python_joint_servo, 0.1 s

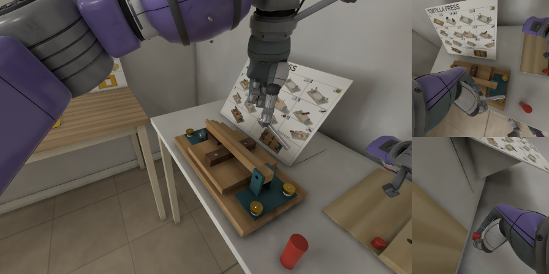R joints 97 55 -76 89 25 -55 9, 670 -382 73, 32 -67 -67, 90 44 0, 6, tips 15 31 124, 17 60 126, 6 44 63, -10 42 56. L joints 134 16 -80 80 96 -103 66, 495 -10 266, -49 -2 -87, -87 -1 49, 8, tips 15 -30 124, 15 -61 125, 6 -45 63, -10 -43 56. Torso joints 407. Base. Camera 179 22 443, 78 20 -59, 25 -97 0
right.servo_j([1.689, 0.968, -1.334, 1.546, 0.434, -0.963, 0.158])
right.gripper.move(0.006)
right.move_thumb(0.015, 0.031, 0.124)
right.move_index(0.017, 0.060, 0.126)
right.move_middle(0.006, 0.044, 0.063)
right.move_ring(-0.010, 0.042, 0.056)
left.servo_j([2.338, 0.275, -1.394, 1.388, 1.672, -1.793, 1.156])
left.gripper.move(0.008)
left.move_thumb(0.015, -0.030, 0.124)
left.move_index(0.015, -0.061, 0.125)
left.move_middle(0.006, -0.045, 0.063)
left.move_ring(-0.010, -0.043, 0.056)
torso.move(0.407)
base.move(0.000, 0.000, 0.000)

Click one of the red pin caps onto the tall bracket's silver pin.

right.servo_j([1.690, 0.968, -1.333, 1.546, 0.434, -0.964, 0.158])
right.gripper.move(0.000)
right.move_thumb(0.017, 0.047, 0.119)
right.move_index(0.019, 0.045, 0.120)
left.servo_j([2.262, 0.436, -1.350, 1.561, 1.718, -1.734, 1.480])
left.gripper.move(0.000)
left.move_thumb(0.017, -0.047, 0.119)
left.move_index(0.018, -0.045, 0.120)
left.move_ring(-0.010, -0.042, 0.056)
